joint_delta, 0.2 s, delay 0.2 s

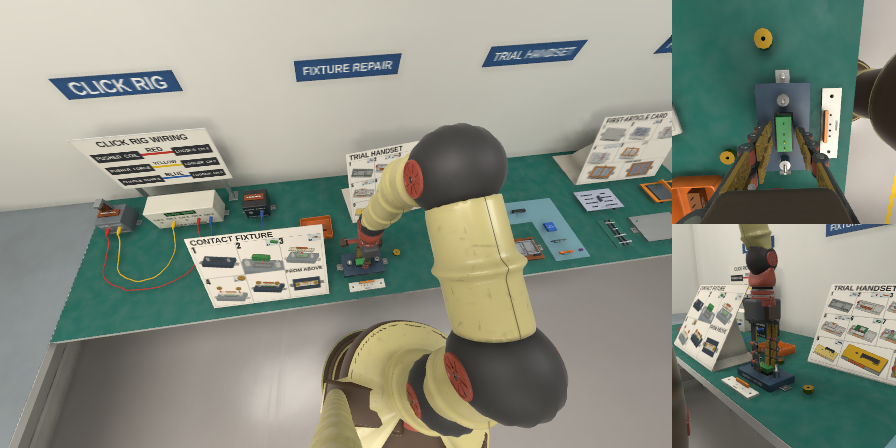R joints -22 11 43 109 0 17 94, 410 152 51, -1 0 -100, -95 -30 1, 39. Torso joints 265. Base. Camera 43 204 939, 49 7 -87, 15 -99 0

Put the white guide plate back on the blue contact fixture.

R500440486548507522493506 B500500500
